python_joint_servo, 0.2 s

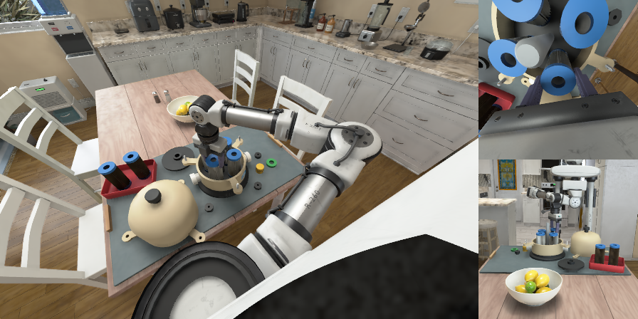R joints 78 101 -87 119 101 -87 -85, 640 -129 182, 0 -1 -100, -80 -60 0, 59. Torso joints 624. Base. Head -27 49. Camera 239 -35 652, 58 -30 -75, -45 -89 0
arm.servo_j([1.367, 1.769, -1.518, 2.085, 1.763, -1.521, -1.492])
arm.gripper.move(0.059)
torso.move(0.624)
base.move(0.000, 0.000, 0.000)
head.move(-0.471, 0.855)

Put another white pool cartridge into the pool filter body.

arm.servo_j([1.365, 1.752, -1.541, 2.091, 1.737, -1.509, -1.488])
arm.gripper.move(0.049)
head.move(-0.469, 0.855)
